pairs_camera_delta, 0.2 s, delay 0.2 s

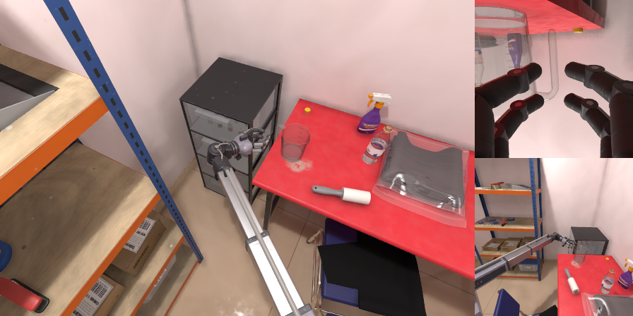R 118 -92 1153, 84 -32 45, -53 -67 51, 22, tips 18 -19 146, 18 19 146, -18 18 146, -18 -19 146. Camera 976, -4 -59 -81

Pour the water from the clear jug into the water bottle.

position x=+25 y=-14 z=+9 grip=+1 thumb thumb_x=+0 thumb_y=+0 thumb_z=+0 index index_x=+0 index_y=+0 index_z=+0 middle middle_x=+0 middle_y=+1 middle_z=+0 ring ring_x=+0 ring_y=+0 ring_z=+0
